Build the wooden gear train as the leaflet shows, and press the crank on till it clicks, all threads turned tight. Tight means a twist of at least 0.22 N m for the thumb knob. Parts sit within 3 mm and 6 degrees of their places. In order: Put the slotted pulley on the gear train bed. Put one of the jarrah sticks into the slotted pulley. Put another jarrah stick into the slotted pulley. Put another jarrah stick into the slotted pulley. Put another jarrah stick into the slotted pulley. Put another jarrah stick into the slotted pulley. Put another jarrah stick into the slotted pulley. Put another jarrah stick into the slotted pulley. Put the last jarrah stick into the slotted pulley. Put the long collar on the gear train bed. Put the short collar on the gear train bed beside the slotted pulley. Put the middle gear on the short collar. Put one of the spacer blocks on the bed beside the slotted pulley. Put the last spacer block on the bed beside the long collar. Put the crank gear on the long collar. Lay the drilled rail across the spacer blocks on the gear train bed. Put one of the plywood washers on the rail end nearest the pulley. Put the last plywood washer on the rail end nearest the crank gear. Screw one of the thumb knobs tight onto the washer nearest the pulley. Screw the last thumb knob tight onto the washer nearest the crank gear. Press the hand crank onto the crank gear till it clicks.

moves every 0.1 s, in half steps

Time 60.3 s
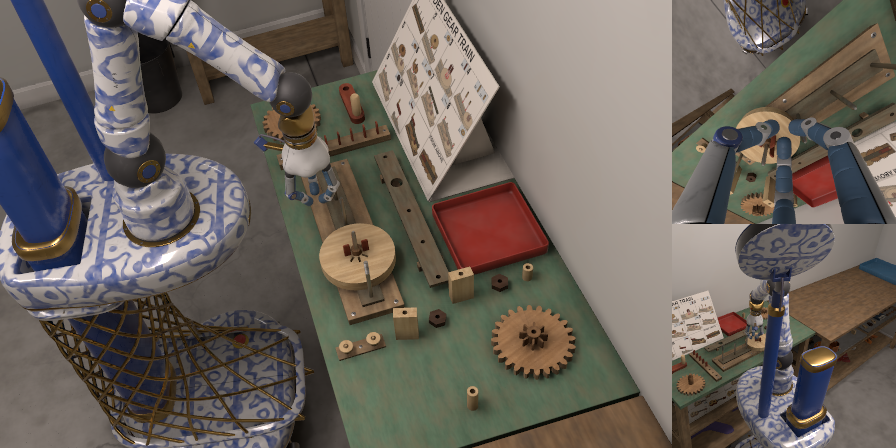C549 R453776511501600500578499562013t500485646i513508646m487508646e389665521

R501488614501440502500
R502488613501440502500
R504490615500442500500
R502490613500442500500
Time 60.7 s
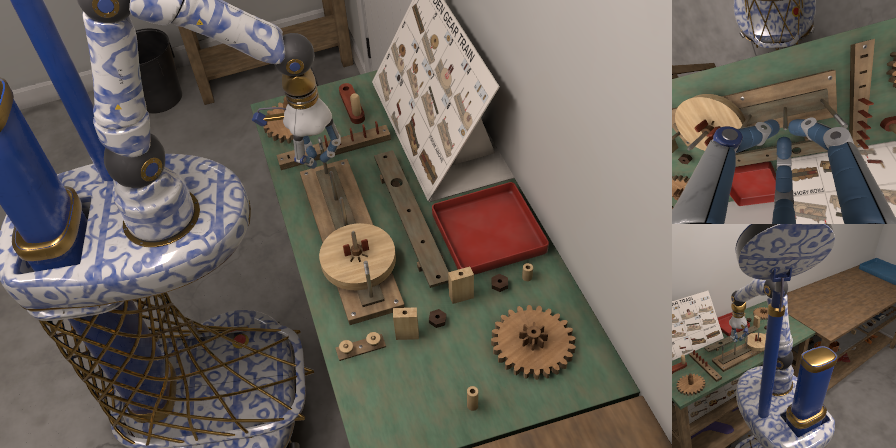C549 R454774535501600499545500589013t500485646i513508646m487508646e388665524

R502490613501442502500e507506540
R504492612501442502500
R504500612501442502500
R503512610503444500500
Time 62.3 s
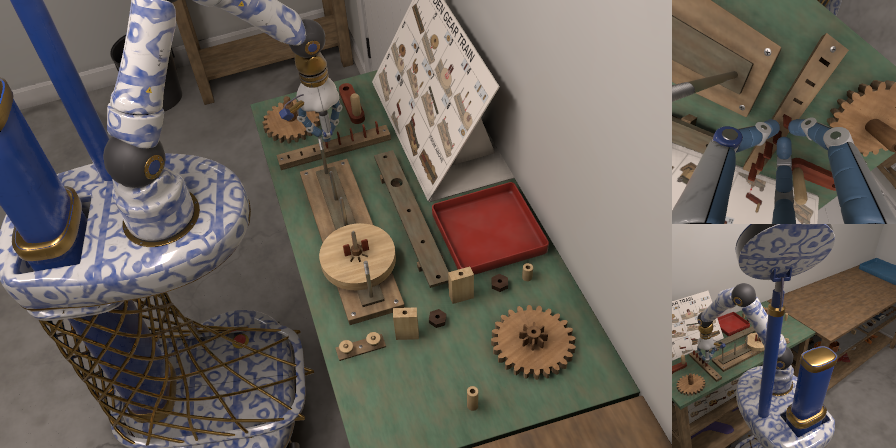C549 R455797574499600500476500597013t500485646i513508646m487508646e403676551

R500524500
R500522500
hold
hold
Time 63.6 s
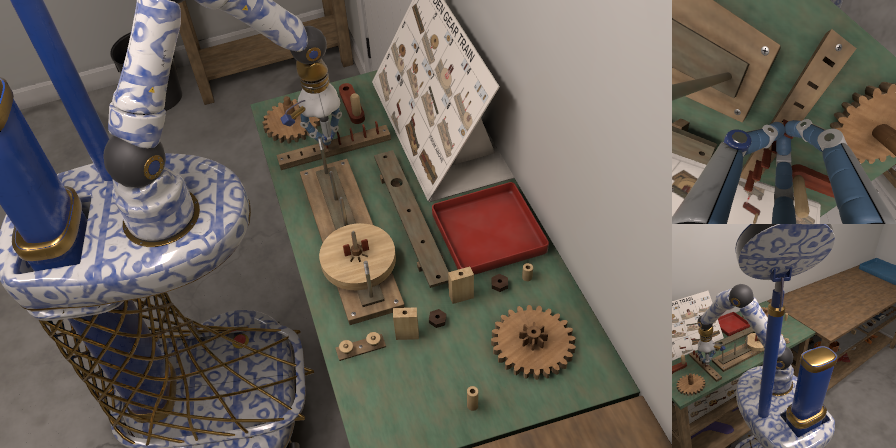C549 R455800574499600500476500597003t500492647i509505647m491505647e405678553

Rm504498498
Ri497499499
hold
hold
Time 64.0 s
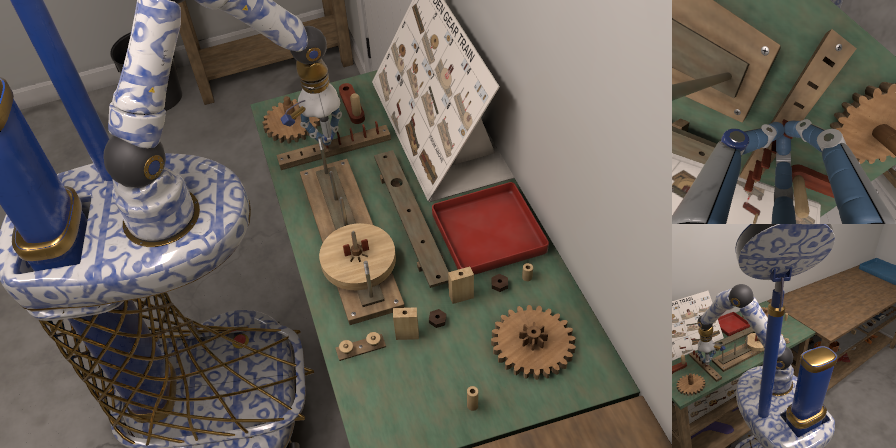C549 R455801574499600500476500597002t500491646i509504647m491504647e405678553

R500468500
R500434500
R499406496
R500394493
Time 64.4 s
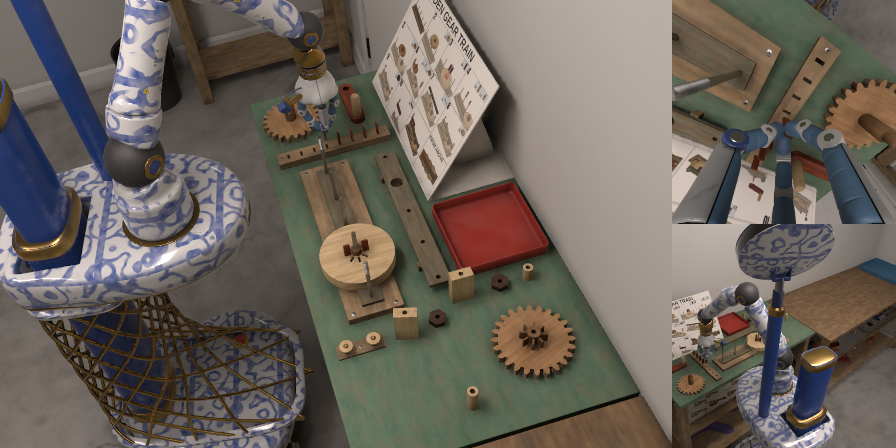C549 R455789574500600500476500597002t500491646i509504647m492504647e399673548

R498392474
R495400454
R492424426
R490454403
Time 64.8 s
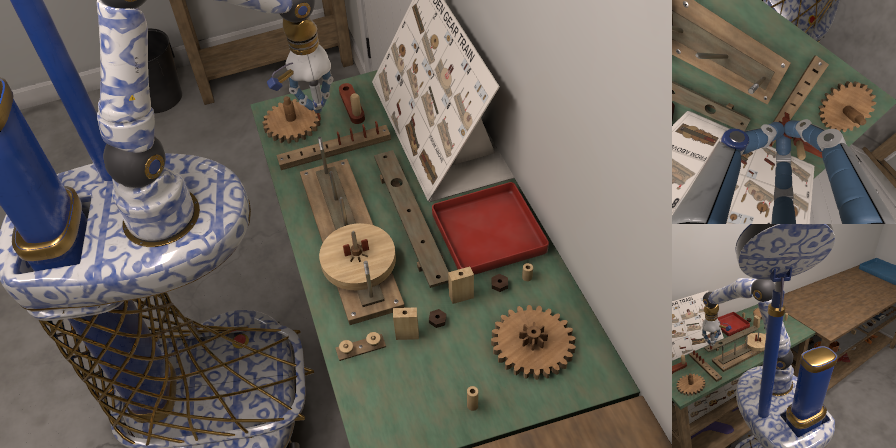C549 R454769565500600501476499597002t500491646i509504647m492504647e390666534

R487482390
R486498385
R488508384
R488510384
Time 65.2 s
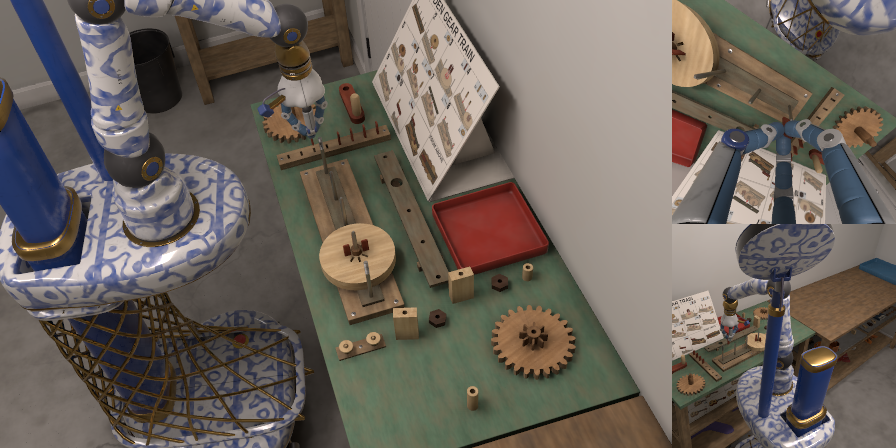C549 R452767545500600501476499597002t500491646i509504647m492504647e384664522

R486512385
R487512382
R487510382
R485510384
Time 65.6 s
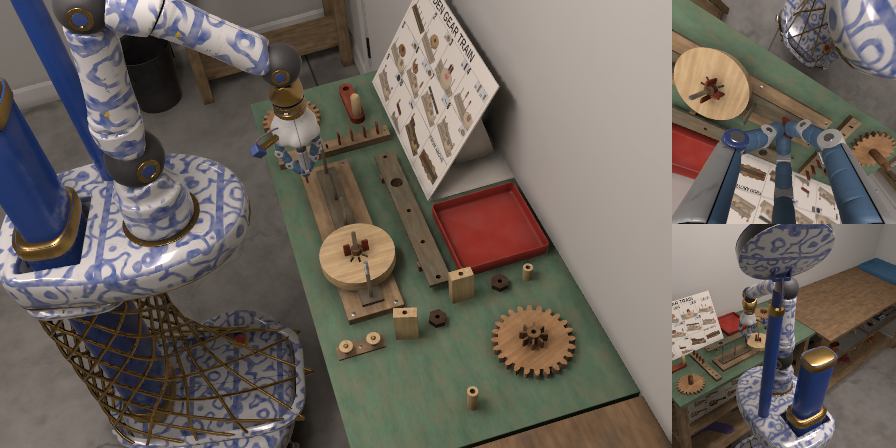C549 R449769518500600501476499597002t500491646i509504647m492504647e380663515

R486512385497502500500
R491512384
R506516388
R526522398e582514536
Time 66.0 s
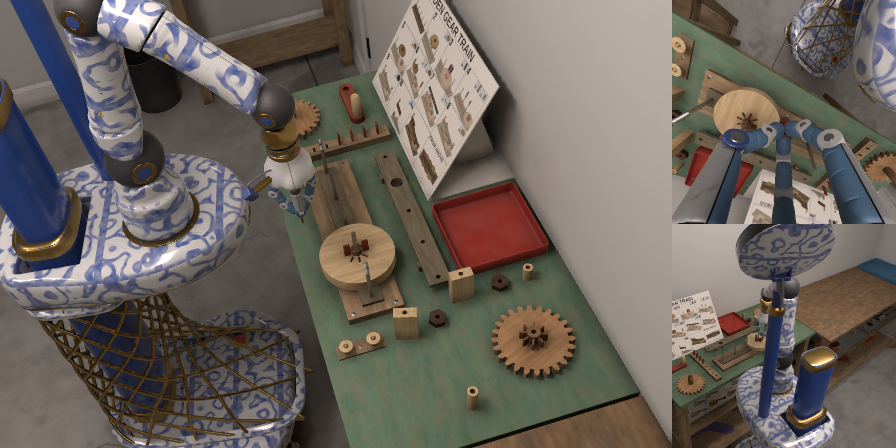C549 R447772494500600502477499597002t500491646i509504647m492504647e383663515

R560530430
R591534464
R603540490
R596544501
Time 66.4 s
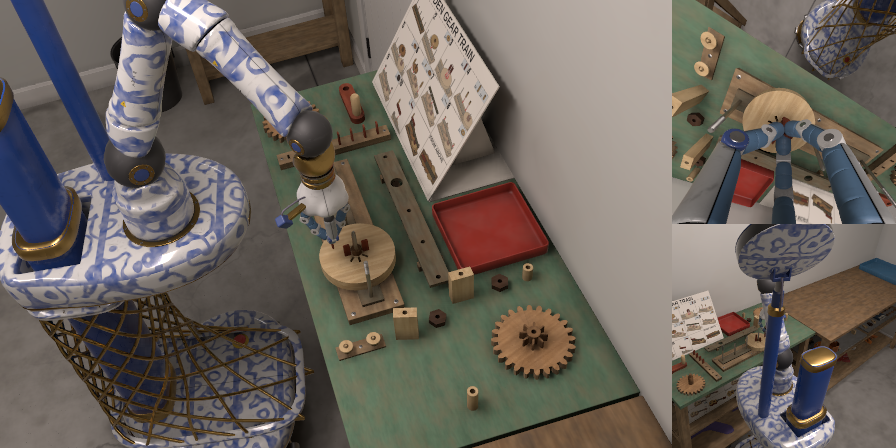C549 R463779485499600501477499597002t500491646i509504647m492504647e408671523

R565550504
R532552503
R510534500
hold
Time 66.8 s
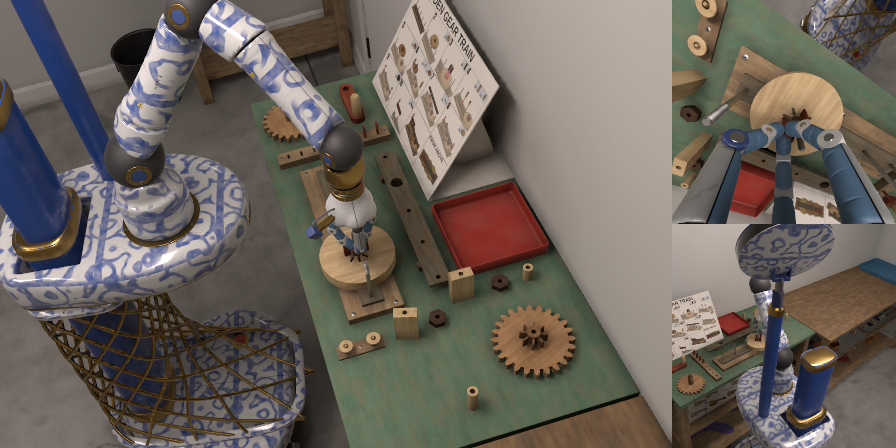C549 R472788485499600500477499597002t500491646i509504647m492504647e419677524

hold
hold
R501502502
R500504503501500502500
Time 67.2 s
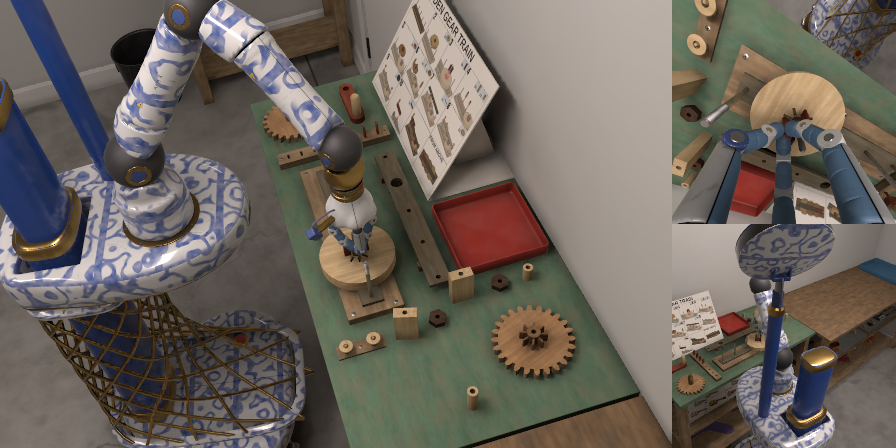C549 R472788485500600500477500597002t500491646i509504647m492504647e419677524

R500506503
R500508500e509506506
R500508500
R500508500
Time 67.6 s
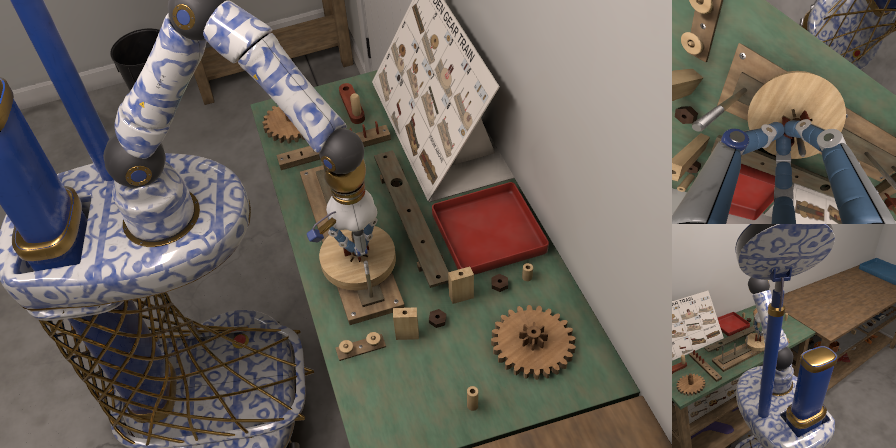C549 R472790486499600501477499597002t500491646i509504647m492504647e421678525

hold
R500502500
hold
hold
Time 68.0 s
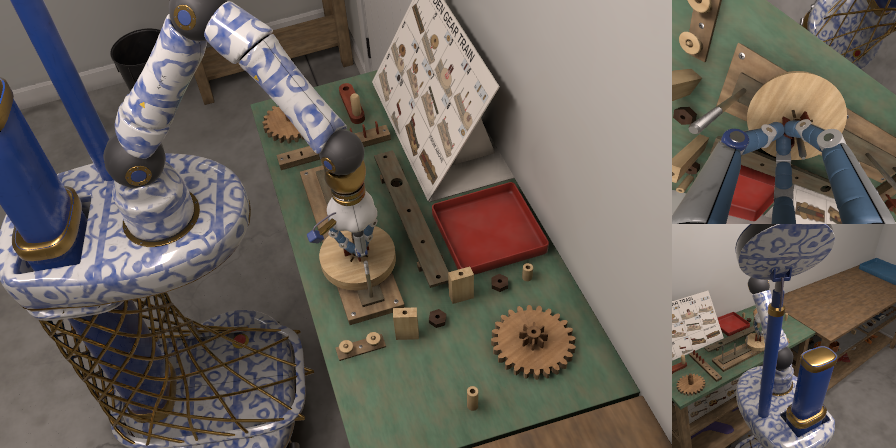C549 R472790486499600501477499597002t500491646i509504647m492504647e421679525

R500508500
R500516500m503499499
Rt500499500i499500499m501500499
R499504498t500496500i502502499m498502499
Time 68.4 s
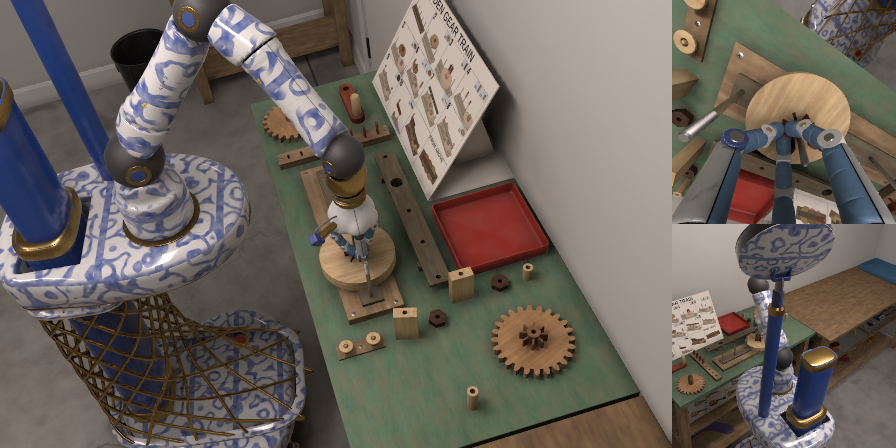C549 R472793485499600501477499597003t500491646i509504647m491504647e422679525

Rt500494501i504503500m496503500
Ri504503500m496503500
hold
Rt500499500
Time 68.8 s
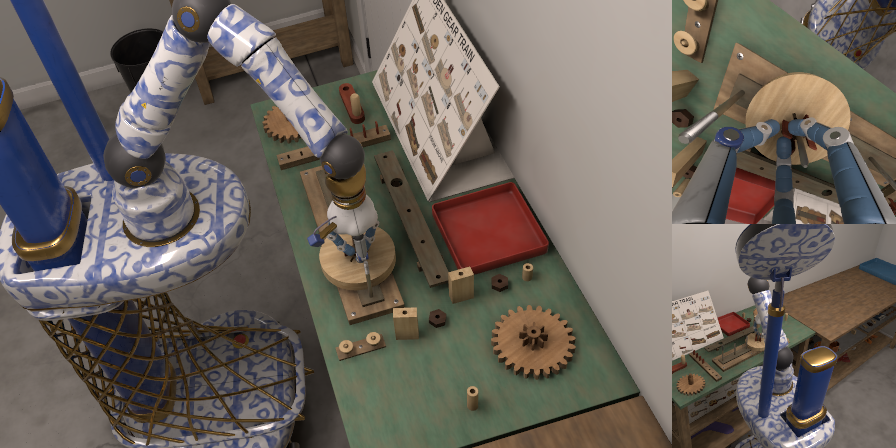C549 R472793485499600501477499597013t500485647i513507646m487507647e422679524

hold
hold
hold
R500460500
R497420500
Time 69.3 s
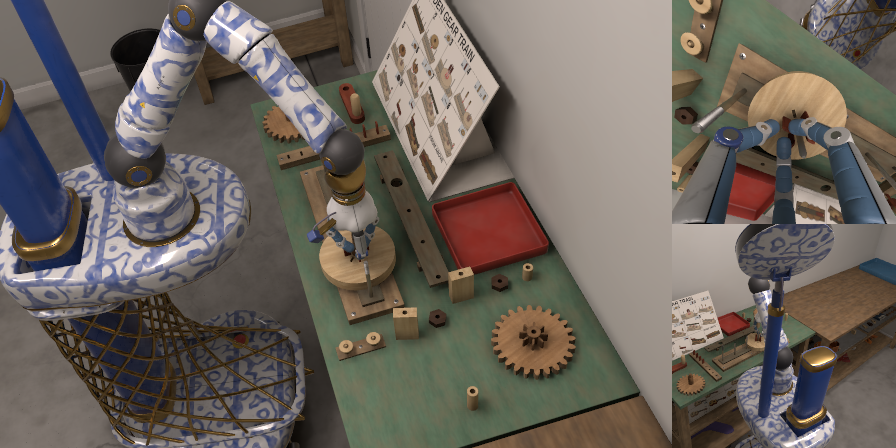C549 R472790485499600501477499597014t500485647i513507646m487508647e421678524

R483398500
R464400499e424460495
R438414494
R416432495
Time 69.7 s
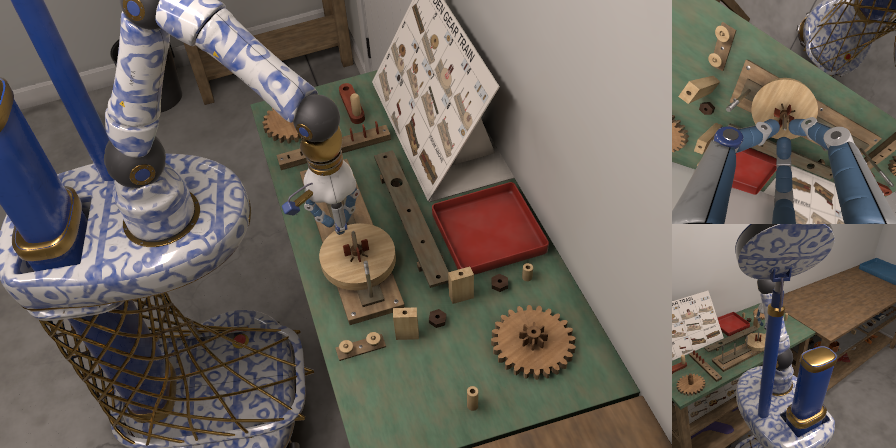C549 R462769485500600501477499597014t500485647i513507646m487508647e404669523

R406448511
R410460533
R442472566
R480480593
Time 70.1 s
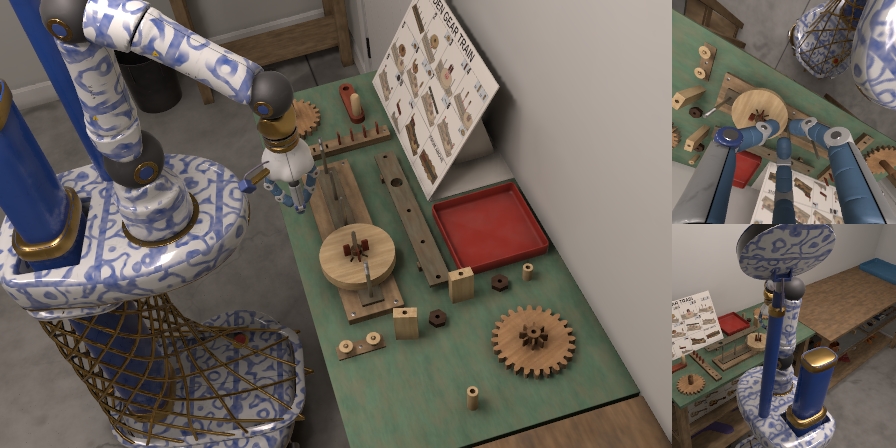C549 R448761494500600501477499597014t500485647i513507646m487508647e378663511

R507486610
R517488612
R520488613
R521490614
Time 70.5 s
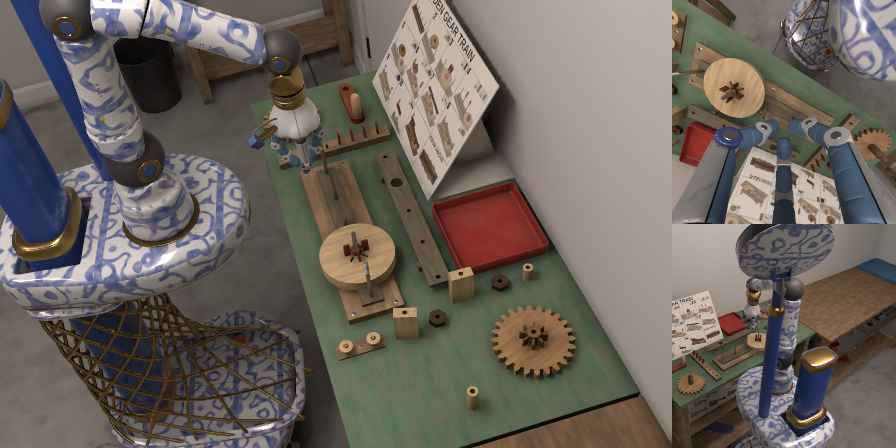C549 R451758517499600500477500597014t500485647i513507646m487508647e377663512

R521490614
R521490614
R521490614
R522490613
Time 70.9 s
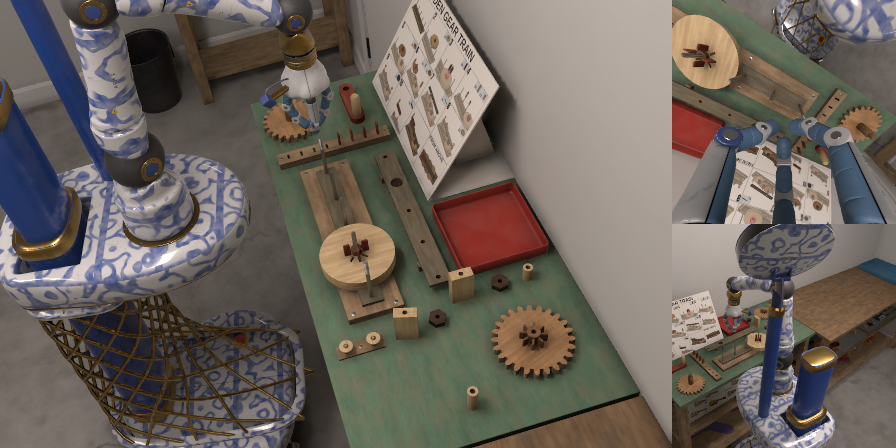C549 R456756540499600500477500597014t500485647i513507646m487508647e383664520

R520490613
R520494613
R521506612
R520524607e533520568
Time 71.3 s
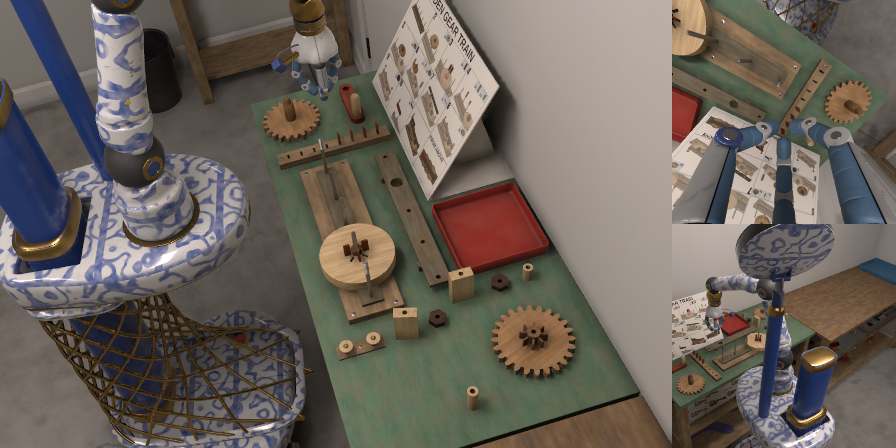C549 R460756563499600500477500597014t500485647i513507646m487508647e390666531

R516552588e532524569
R510574567
R508580541
R506576521
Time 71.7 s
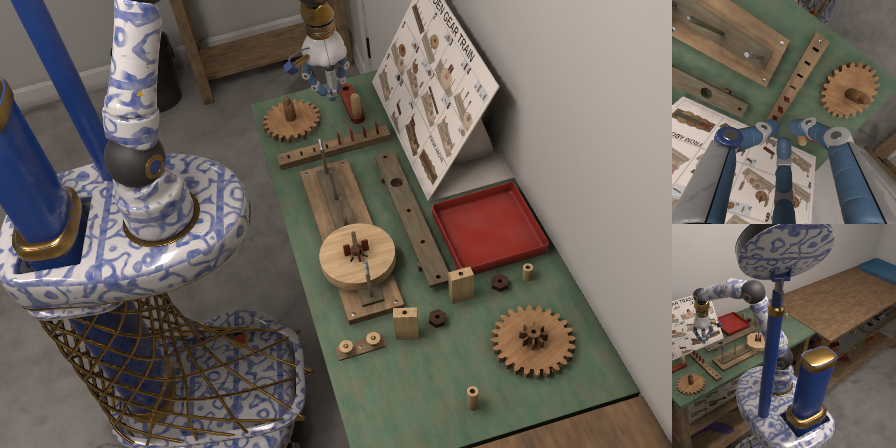C549 R463771575498600500477500597014t500485647i513507646m487508647e397671544

R500574507
R498574501
R500572500
R500572500
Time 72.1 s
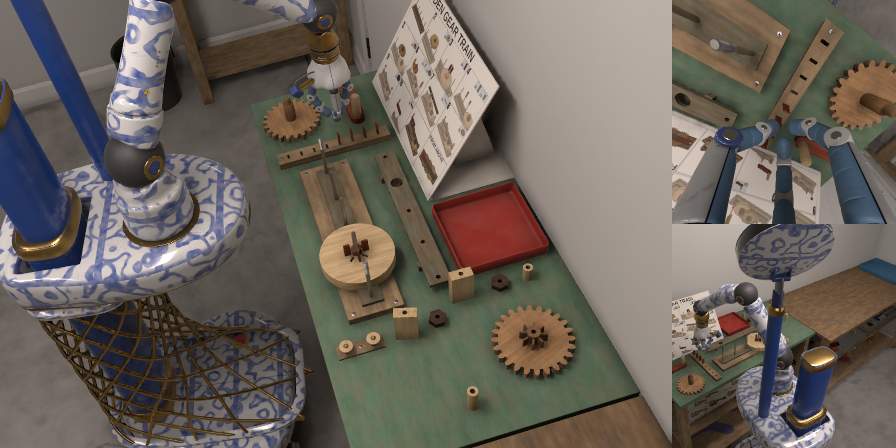C549 R463786576499600500477500597014t500485647i513507646m487508647e402675549

R500566500
R499556498
R499532498
R499512498
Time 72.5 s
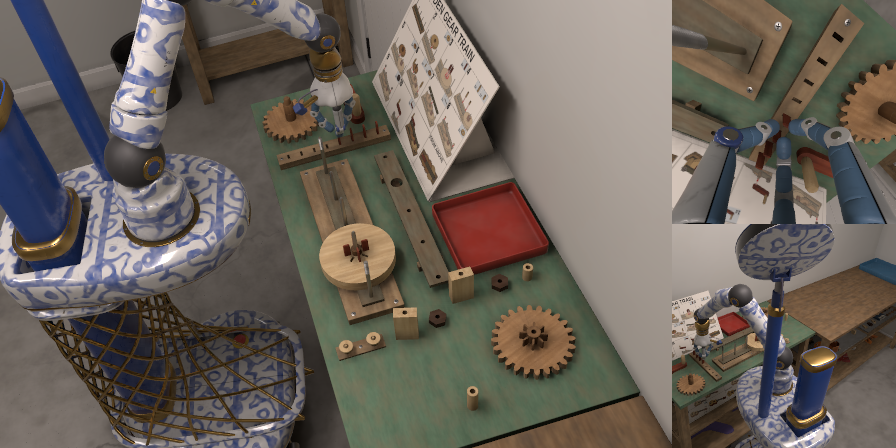C549 R463796576499600500477500597014t500485647i513507646m487508647e407679553

hold
hold
R501508502499500498500
R500518500
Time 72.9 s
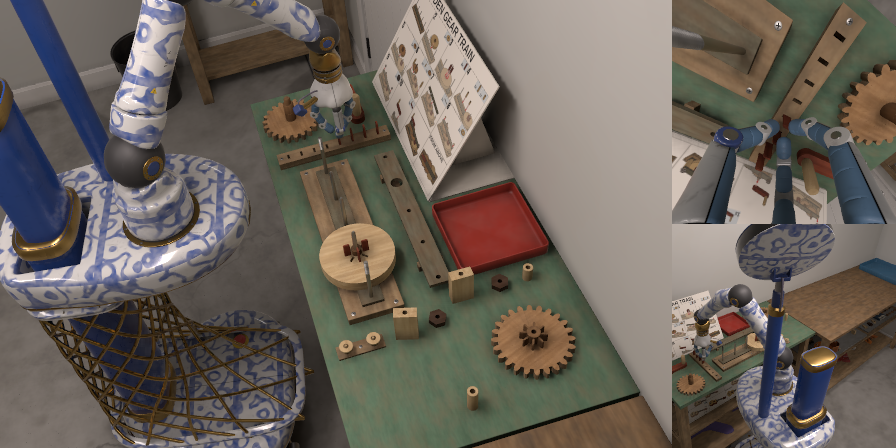C549 R462797576499600500477500597014t500485647i513507646m487508647e407679553

R500524500
R502520499
R500512500
hold
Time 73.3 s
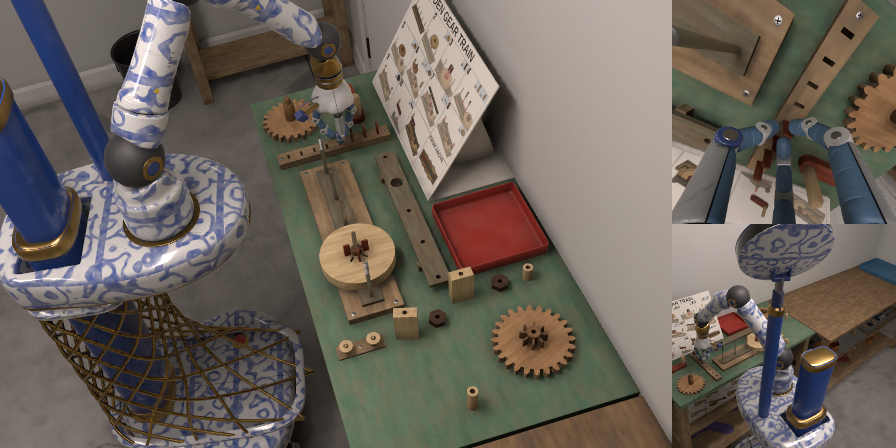C549 R463801576500600500477500597014t500485647i513507646m487508647e409681555

hold
Rt500503500i498499500m502499500
Rt500505500i496498500m504498500
Rt500505500m504498500
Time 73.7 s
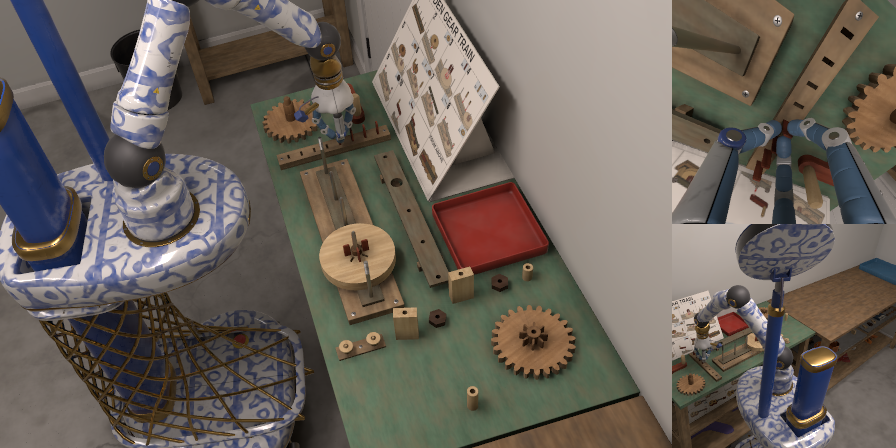C549 R462801576500600500477500597008t500489647i511506647m489506647e409681555

Rt500505500i496498500m505497500
Rt500505500i496498500m505497500
Rt500505500i496498500m505497500
Rt500501499i497499498m503499498
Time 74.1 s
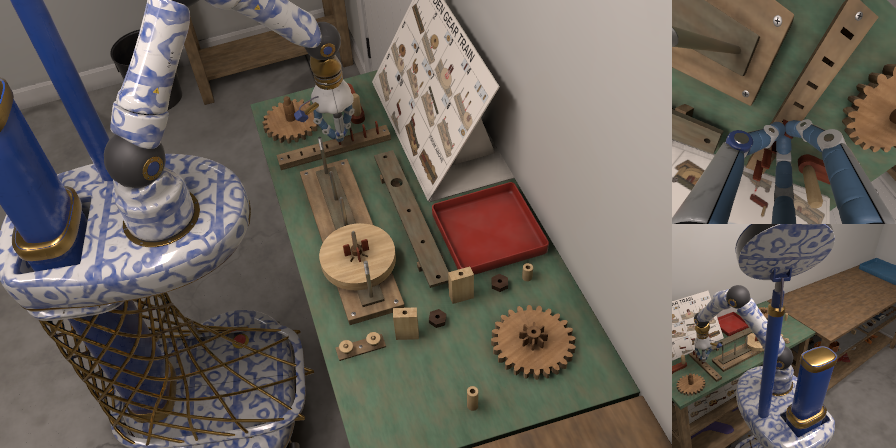C549 R462800576500600500477500597002t500493648i509505648m492505648e409681555

hold
Ri498499498
hold
hold
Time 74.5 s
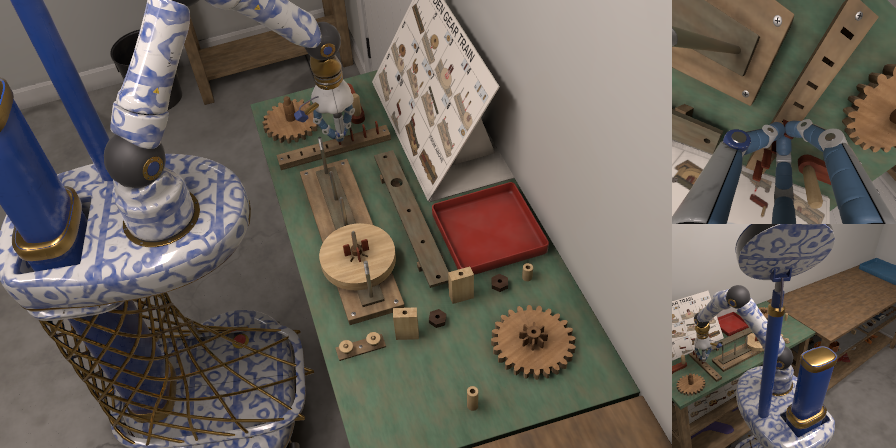C549 R462801576500600500477500597002t500492646i509505646m492505647e409681555

R500470500e484488495
R500436500e470476483
R500408497e463466470
R500398493500502500500e461466462
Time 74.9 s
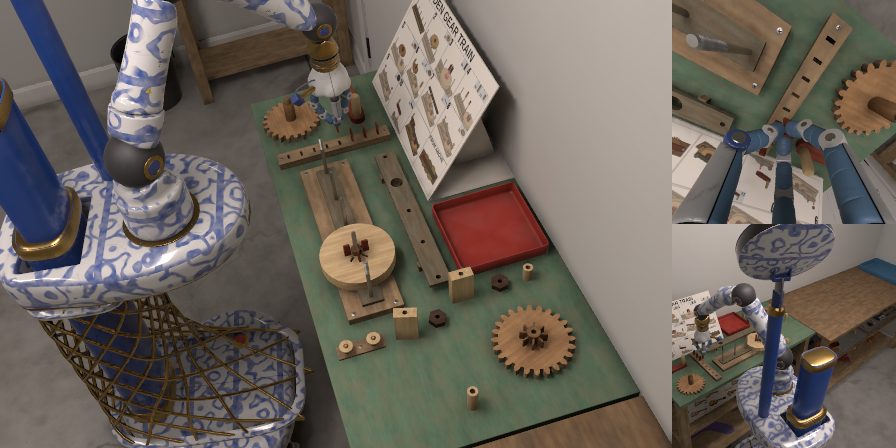C549 R463786576500600500477500597002t500492646i509505646m492505647e403677551

R499394478500506500500e461464454
R497402460500510503500
R495422434500516503500
R494446409498522501500
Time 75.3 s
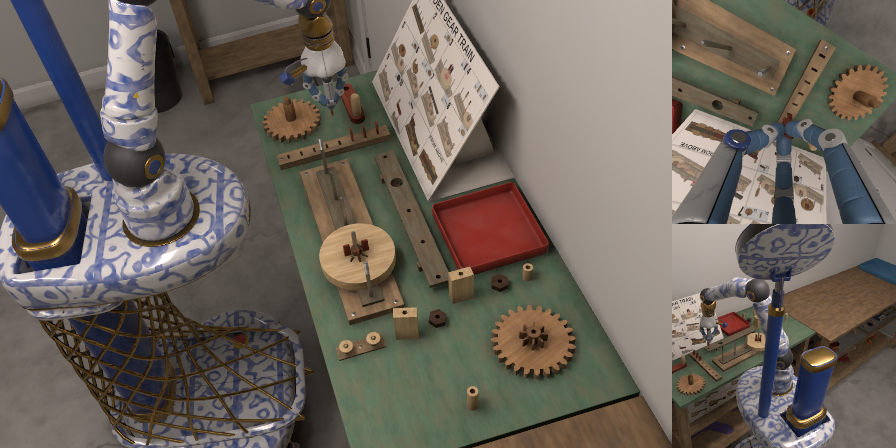C549 R462769568500600501484499599002t500492646i509505646m492505647e395669540

R491472394498526501500
R492492389498528501500
R492504386498526501500
R492506386498526501500
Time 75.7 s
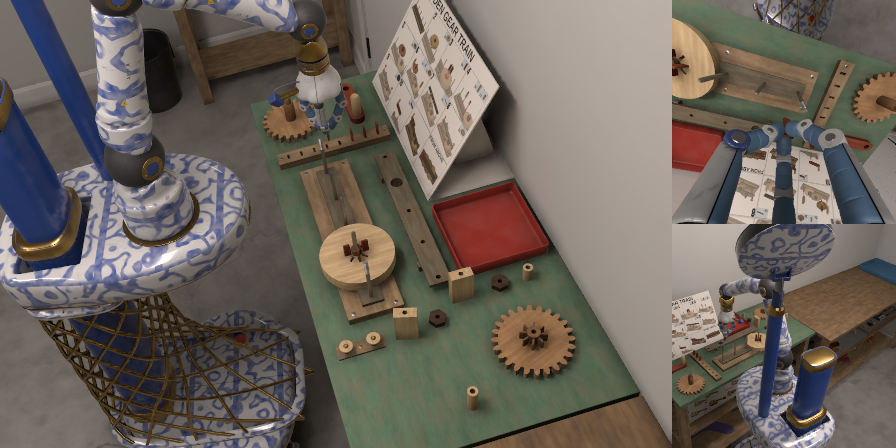C549 R460766546500600501503499600002t500492646i509505646m492505647e390666529

R490508387498526501500
R490508387497528500500
R492508389497528500500
R490508387498528501500
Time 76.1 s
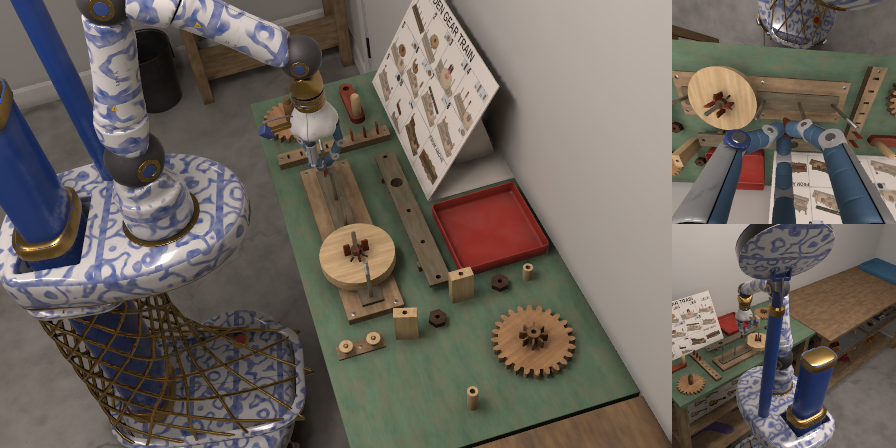C549 R458768519500600501524499597002t500492646i509505646m492505647e388664522

R492508389498526501500i497499499
R492508389498526501500
R493508388497526500500
R502512393497526500500e538510507
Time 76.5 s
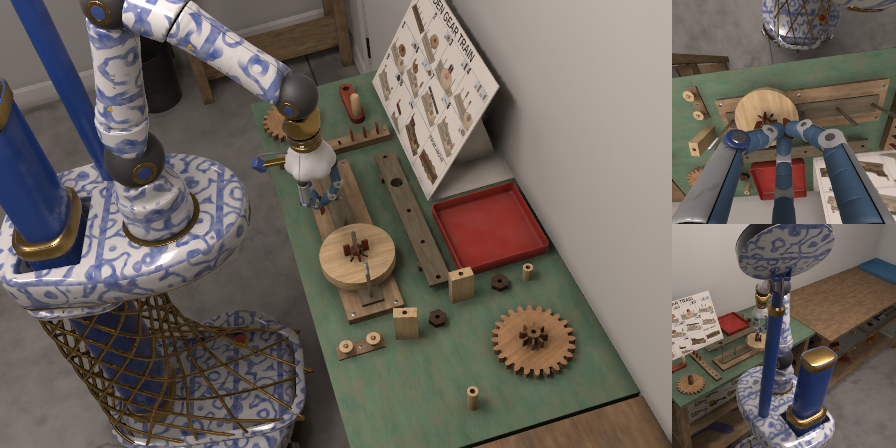C549 R456770496500600501542499591002t500492646i509505647m492505647e390665519

R532526416497522500500e576524525
R559542446497516500500e604536532
R560558473497510500500
R540564490499506498500
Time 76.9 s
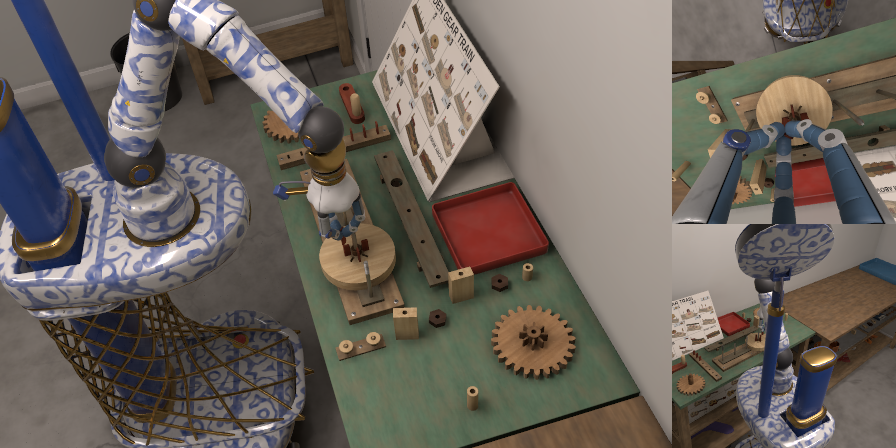C549 R465778486499600500552500586002t500492646i509505647m492505647e408671524

R519560498
R507552502
R501530502
hold
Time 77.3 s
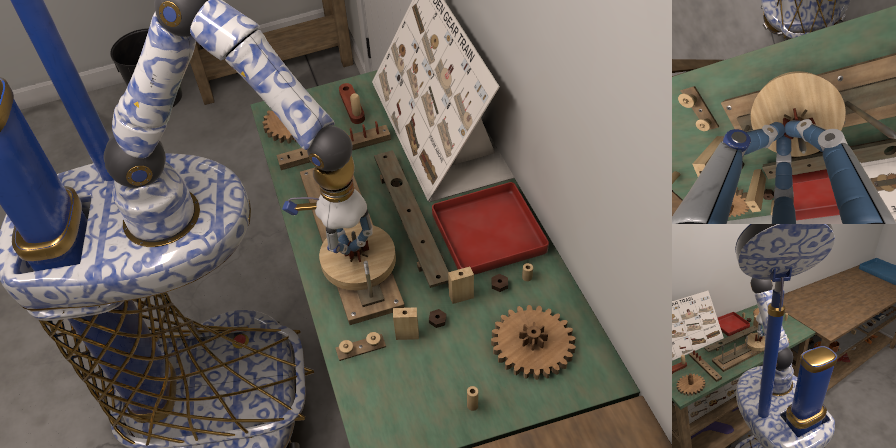C549 R467788486500600500553500585002t500492646i509505647m492505647e416675524

hold
hold
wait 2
R500502500503500500500
R500504503
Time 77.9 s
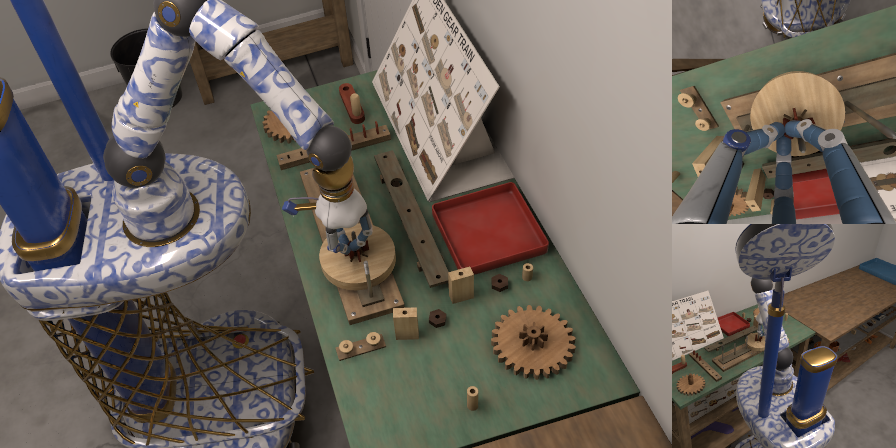C549 R467788486500600500553500585002t500492646i509505647m492505647e416675524

R500506503503502500500
R498508501
R499510498
R502508499
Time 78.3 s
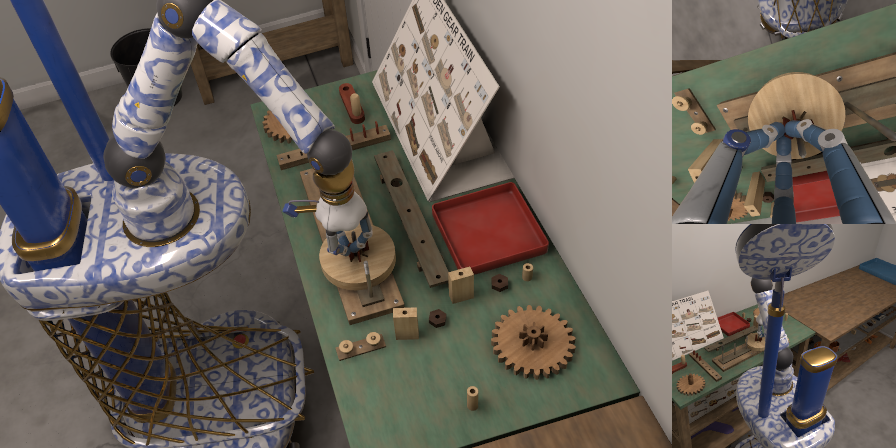C549 R467790486500600502553499585002t500492646i509505647m492505647e417676523

R500506500
R500502500
hold
hold
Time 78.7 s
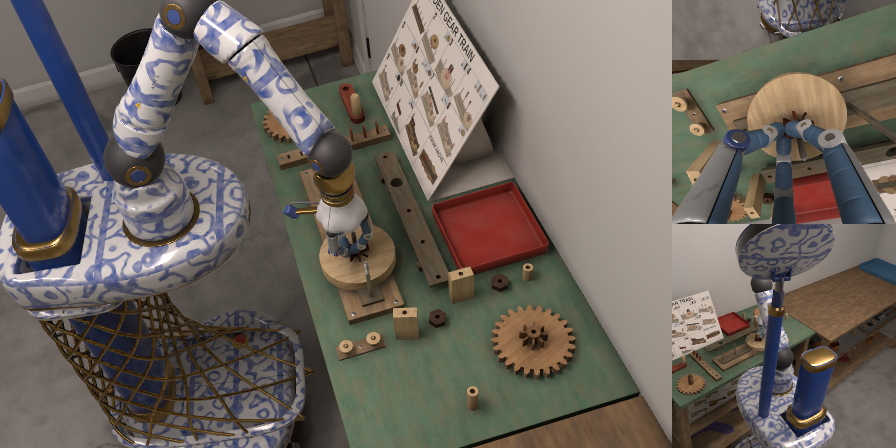C549 R467791486500600502553499585002t500492646i509505647m492505647e418676523

hold
R500502500
Ri498500499m502500499
R500502500i499500500m501500500
Rt500499500i501500500m499500500
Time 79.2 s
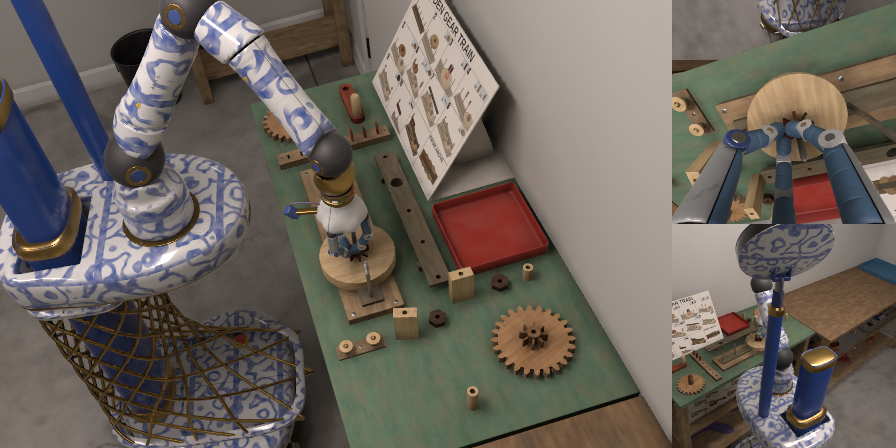C549 R467791486500600502553499585002t500492646i509505647m491505647e418676523

Rt500498500i501501500m499501500
Rt500497500i502501500m498501500
Rt500497500i503502500m497502500
Rt500495500i505503500m495503500
